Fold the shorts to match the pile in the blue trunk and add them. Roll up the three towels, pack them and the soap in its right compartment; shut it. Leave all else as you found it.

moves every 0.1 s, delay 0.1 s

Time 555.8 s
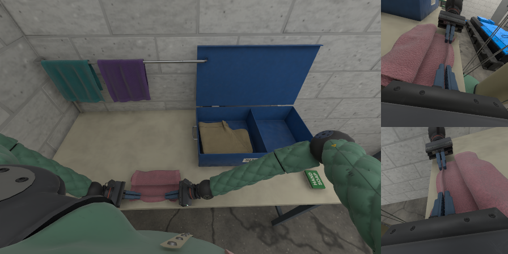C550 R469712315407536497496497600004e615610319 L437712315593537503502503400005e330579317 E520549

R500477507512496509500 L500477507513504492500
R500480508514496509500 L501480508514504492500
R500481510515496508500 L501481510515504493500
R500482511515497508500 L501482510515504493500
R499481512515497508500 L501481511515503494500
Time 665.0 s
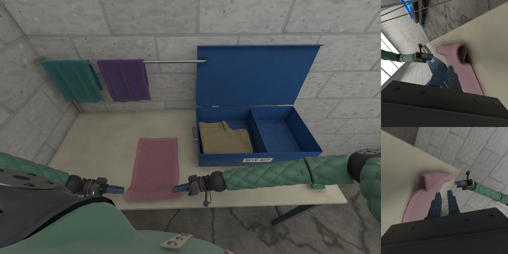C550 R480697318407537497471424441016e638612302 L420697317593538503468575558016e319562300 E520549

R493499499456517499500 L508498499455482499500
R493500498456518499513 L508499499455482498513
R492498499457518498500 L508499499457482499500
R492499498457517498540e486494514 L509499499457482499540
R492500498457517498500e485493515 L509500499457482500500
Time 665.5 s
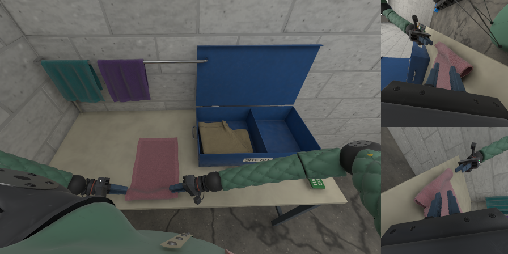C550 R476697318407537497463410522016e633609308 L424697317593538503464590476029e320564301 E520549

R492502498458517498537 L510501499457482500524
R491502499459517498500 L510502499459483500500
R490504499461517498500 L511504499461483499500
R490508498465515498500 L511509499465485499500e506514511
R492511498470513499500 L510512499469487499500
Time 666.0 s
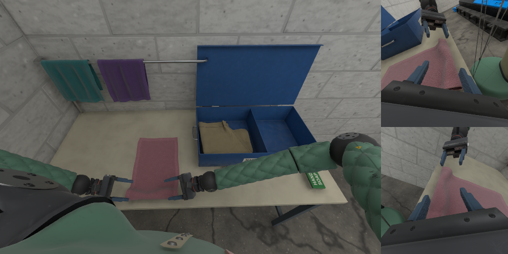C550 R471699318408539497478454586074e626607314 L429699317592539503483547413074e320566302 E520549

R494510499481508499500 L508511500477490499500
R497508498490504500500 L506508499487494500500
R498505498494502500500 L502505498494497500500e505506509
R498505498495502500500 L503505498495498500500e507505514
R498505499495502500500 L504505499495498500500e509506517
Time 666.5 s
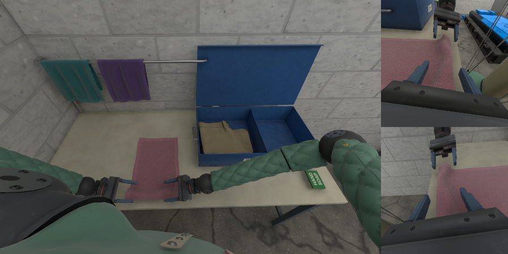C550 R468704318408539497490485598074e620608317 L432704317592539503497515401074e323571305 E520549

R498506498495503500500 L504506499495498500500e509505518
L502503499497499500500e507502514
L501500499
R500498499500500500500
hold
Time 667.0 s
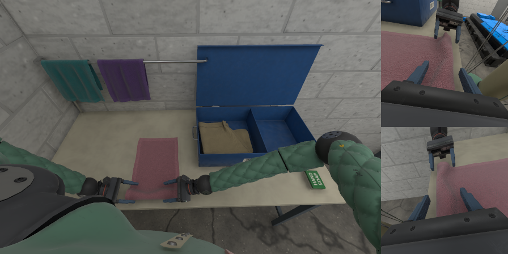C550 R467706318408539497494492599074e619610317 L433706317592539503499508400074e326573311 E520549

hold
R500503498499500500500 L501503498499499500500
R500507498 L502507498498499500500
R499510498498501500500 L502510498498499500500
R499509498498501500500 L502510498498499500500
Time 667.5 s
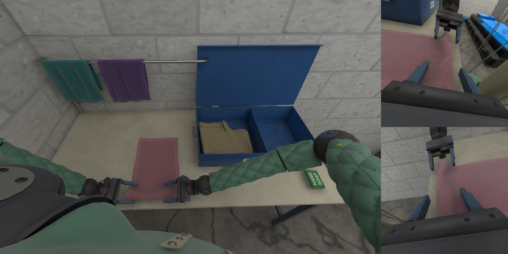C550 R467708318408539497494493600074e617610318 L434708317592539503500507400074e327574313 E520549

R499509497498501499500 L503510497498499500500
R499510497498501499500 L503510497498499500500
R499507497 L501506498
hold
R500499498 L501500499
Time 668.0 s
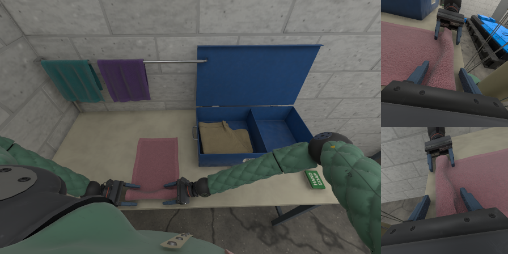C550 R466713317408539497495497600074e615612318 L434713316592539503502504400074e329578315 E520549

R500499498500500500497 L501500498500500501497
hold
R500499499500500500497
R500499498500500500497 L501500499500500500497
R501499498500500500497
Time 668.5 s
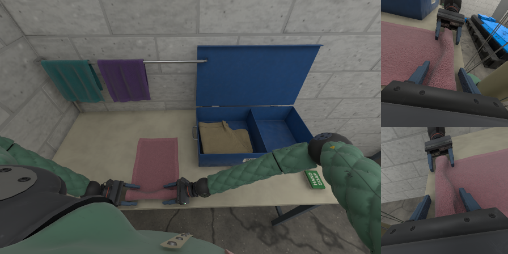C550 R466713317408539497495496600070e615613318 L434713316592539503502504400071e329578316 E520549

R501499498500500500497 L501500499500500501497
R500499499500500500497
R500499499499500500497 L501500499500500500497
R500499499499500500497
R500499498500500500497 L501500499499500501497
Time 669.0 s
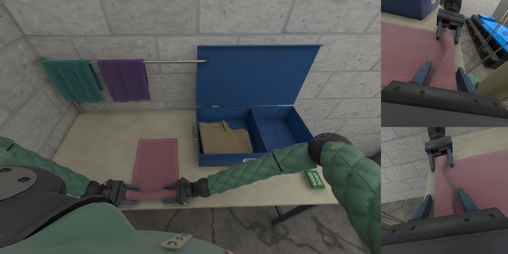C550 R466713317408539497496497600062e614613318 L434713316592539503502504400063e329578316 E520549

R500499498500500500497
R501499498500500500497 L501500498500500501497
R501499498500500500497
R500499498500500500497 L501500498499500500497
R500499498500500500497
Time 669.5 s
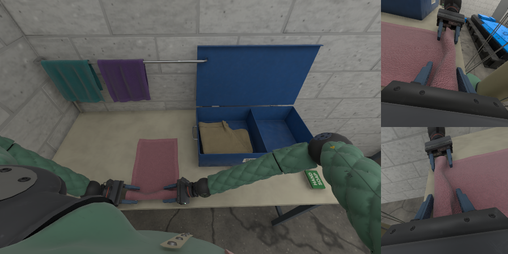C550 R466713317408539497496497600055e615613318 L434713316592539503502504400057e329578316 E520549

R500499499500500500497 L501500498499500501497
R500499499500500500497 L501500498500500501500
R500499498500500499497 L501500498500500501497
R500499498500500499497
R500499498499500500497 L500500498499500500497
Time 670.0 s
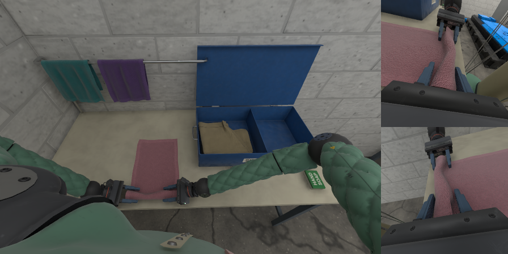C550 R466713317408539497496496600048e615613317 L434713316592539503502504400048e329578316 E520549

R500499499499500500497
R500499499500500500497 L501500498499500501497
R501499498500500500497
R501499498500500500497 L501500498500500501497
R500499498500500500497
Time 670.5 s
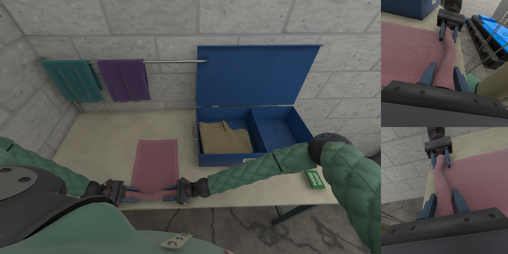C550 R466713317408539497496497600040e615613318 L434713316592539503502503400043e329578315 E520549

R500500499500500500497 L500500499500500500497
R500499499500500500497
R500499499500500500497 L501500499499501501497
R500500498500500499497
R500500498500500499497 L501500498500500501497
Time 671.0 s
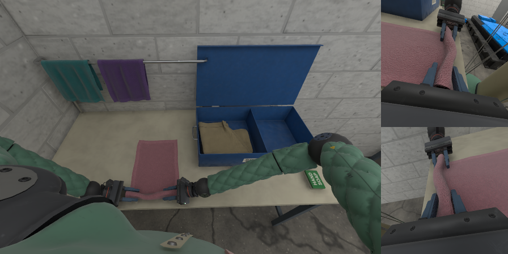C550 R466713317408538497496497600033e615613318 L434713316592539503502504400035e329578316 E520549

R501499498500500500497
R501499498500500500497 L501500498499500500497
R500499498500500500497
R500500499500500500497 L500500499500500501497
R500500499500500500497 L501500498500500501500
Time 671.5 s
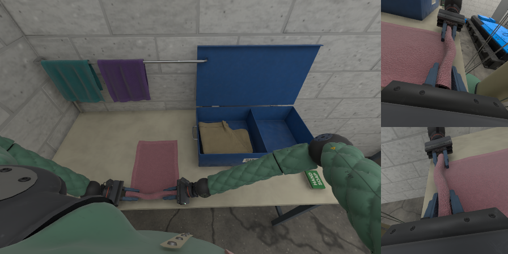C550 R466713317408539498496496600026e615613317 L434713316592538503502503400029e329579316 E520549

R501499499500500499497 L501500498500500501497
hold
R500500499500500500497 L500500499500500501497
hold
R500499499500500500497 L500500499499500500497
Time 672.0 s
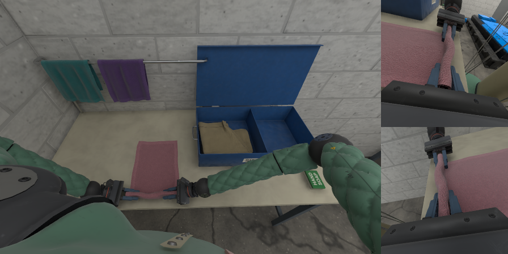C550 R466713317408539498496496600021e615613317 L434713316592539503502504400022e329578315 E520549

hold
R501500498500500499497 L501500499500500501497
hold
R500500499500500500497 L500500499500500501497
hold
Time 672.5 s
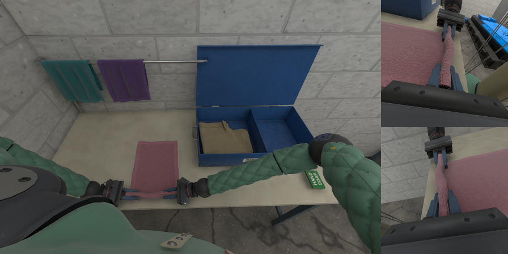C550 R466713317408539498496496600019e615613317 L434713316592539503502504400020e329578315 E520549

R500499499500500500497 L501500499500500500497
hold
hold
R501488501504498504497 L500489501504502496500
R501478503509496509500 L500478503510504492500
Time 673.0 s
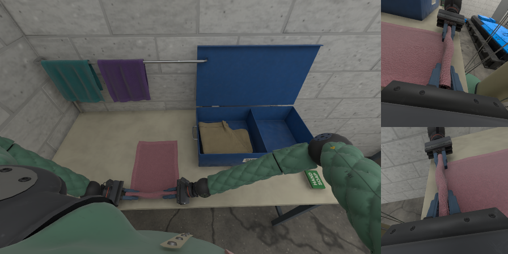C550 R466713317408538497496496600018e615613318 L434713316592538503502504400019e329579316 E520549

R500474505513496512497 L501474505514505490497
R499477504514496512500 L502477506515504490497
R499481506515496511500 L502481507516504490500
R499484507517496510500 L501483507517504491497
R500487507518497508500 L501486507518503493500
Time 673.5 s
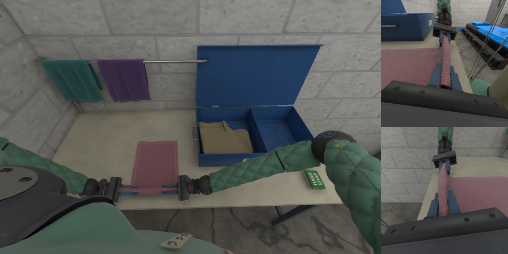C550 R466703320402522497491474596017e617610318 L434703319597522503497526404017e327576313 E520549

R500488507519497507500 L500488506519503494500
R500489506519497506500 L501490506519503495500
R500490506519498506497 L501490506519503496500
R501490506519498506500 L500491506519502496497e503502505
R501491506520498505497 L500491506520502496500e504503506
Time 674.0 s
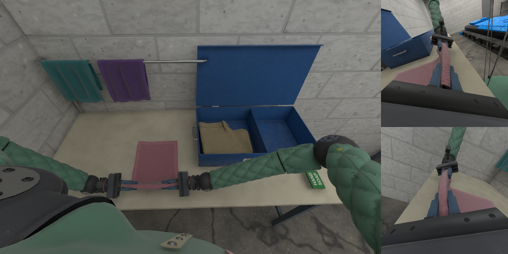C550 R465697324401511497491443582016e619613315 L435697323599511503496556418016e327577313 E520549

R501493506520499505500 L500492506520501496500
R501493505520499505497 L499493505520501497497
R501494504519499504500 L499494504520501497500
R501493505519499503500 L500494505520501498500
R501494504520500503500 L500494504521501498497
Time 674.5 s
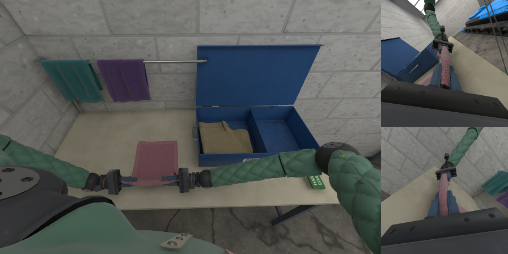C550 R465694328400504497495418557015e621618311 L435694327600504503499582443015e328577314 E520549

R501493504520500503497 L499494504520500499500
R501494504521500503500 L499494504521500499500
R501494504520500502500 L499494503520500499497
R502495502520500502497 L500495503521501500500
R502494503520500501500 L500495502520500501500
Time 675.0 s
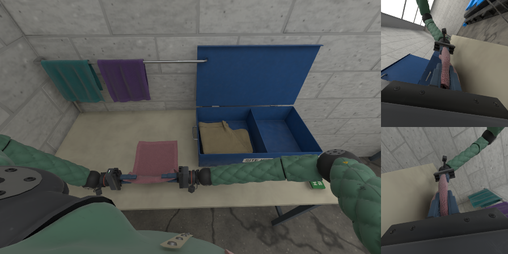C550 R465692330400500497499403524015e623622307 L435692329600500503501597476014e327577313 E520549

R501495503521500501500 L500495502520500501500
R501495502521500501497 L499495502520500500497
R502496502521500500500 L499495503521500500500
R502495503520500500500 L500495502521500501500
R501494503520500501497 L500494502521500501497
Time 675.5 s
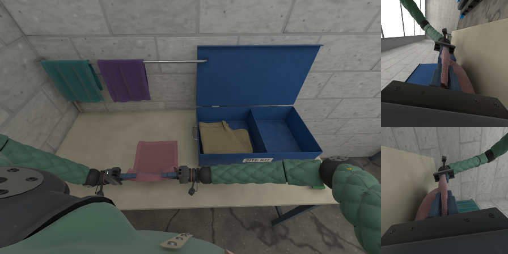C550 R465690332400500497501401487014e625626303 L434690331600500503500599513014e327576312 E520549

R501495502520500501500 L499495502520501501500
R501495502521500500497 L499495502520500501497
R501495502521500500500 L500495502520500501500
R501495502520500501500 L500495502520500501497
R502496501520500501497 L499496502521500501500
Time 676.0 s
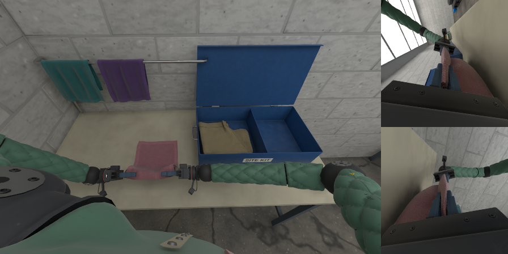C550 R465687334400500497501412452012e626629300 L434688333600500503499588547012e326575311 E520549

R502495501521500500500 L499496502521500501500
R501495502521500500500 L500496501520500501500e502500504
R501496502521500501500 L500496501521500501500
R501496501521500501500 L500496501521500501500
R501496500521500501500 L499496500521500501500
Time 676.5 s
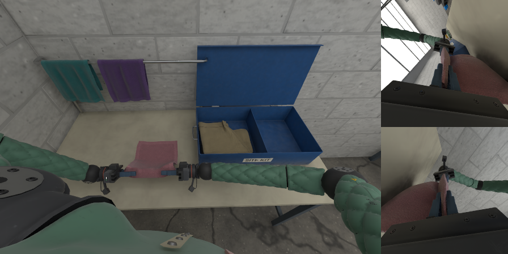C550 R465686335400500497502435424011e627632296 L434686335600500503498565576011e325574311 E520549

R501496500521500500500 L500496500520500501500
R502497500520500500500 L500497500520500501500
R502497500520500501500 L500497500520500501500
R501497500520500501500 L500497499521500501500
R501498500521500501500 L500498499521501501500
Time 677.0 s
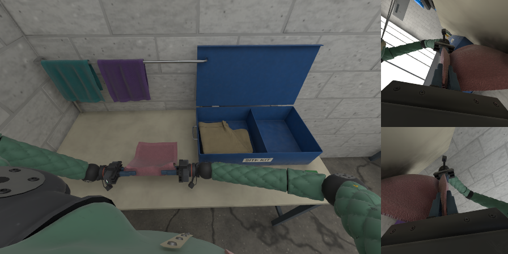C550 R465685336400500497503467406011e627636292 L434685335600500504497533594011e325573310 E520549

R502497499521500500500 L500498499521501501500
R502499498521500500500 L500498499520500500500
R501498499521500501500 L500498498520500500497
R501499498520500501500 L500499498520500501500
R501498498521500501500 L500499498521500501500
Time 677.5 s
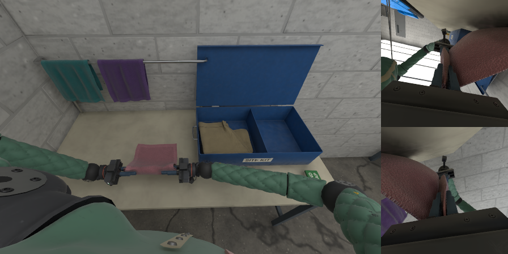C550 R465685336400500497503503400011e627640288 L434685336600500503497497600011e325574309 E520549

R501498499521500501500 L500499498521500501500
R501499498521501500500 L500499498521500501500
R501499498521501500500 L500499497521500501500
R501499498521500501497 L500499497521500501500
R501499498521500501500 L500499497521500501500
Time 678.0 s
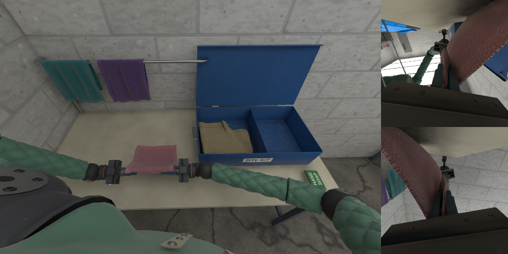C550 R465685336400500497503539408010e627645282 L434685335600500503497461592010e324574309 E520549

R501499497520500501500 L500499498520500501500
R502499497520500501500 L500500497520500500500
R502500497521500501500 L500500497521500500500
R502499498521501500500 L500500497521500501500
R501499498521501500500 L500499497521499501500
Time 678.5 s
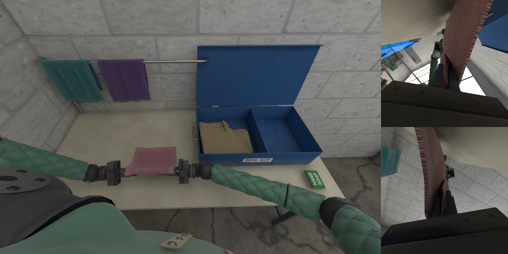C550 R465685335400499496502569428009e625650277 L434685334600500503498431572010e324575308 E520549

R501500497521500501500 L500499497520500501500e502501504
R501500497521500501500 L500500497521500501500
R502501496521500501500 L500500497521500501500
R502501497521500500500 L500502496521500501500
R501503496520500500500 L500504496520500501500
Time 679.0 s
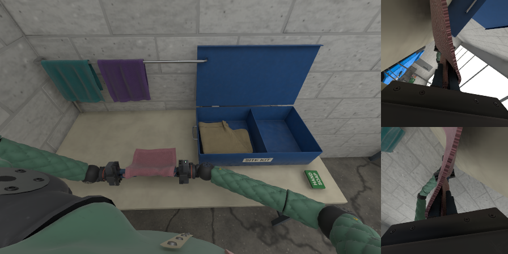C550 R465686335400500497501591458009e624655271 L434686334600500503499409541010e325575309 E520549

R501505496521501499500 L500506495520500502500
R501508495520500499500 L500507495520500503500
R502509494520500499500 L500509495520500503500
R502510494521500498500 L500511494520500503500
R501511494520500497500 L500511494520501504500
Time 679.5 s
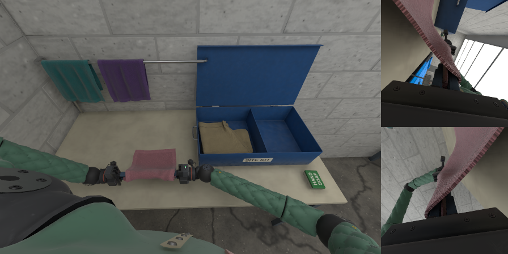C550 R465690333400502497503600493009e622659266 L434690332600503503502400507010e325577309 E520549

R501511494520499497500 L500511494520501505500
R501511494520499497500 L500511494520501504500
R501511494520498497500 L500511493520501504500
R501511493520498497500 L500511493519502505500
R501510493520498497500 L500510493519502505500
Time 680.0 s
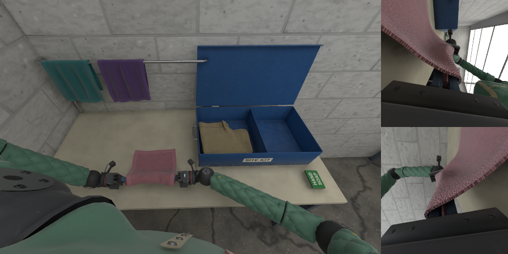C550 R465696330400509497508596528009e621661262 L435696329600508503509405472010e326579309 E520549

R502510492520498496500 L500510493520502506500
R502509492520498495500 L500509492519503506500
R501509492519497494500 L500509491519503507500
R501509492519496494500 L500510492519503508500
R501509492519496493500 L500510491518504508500
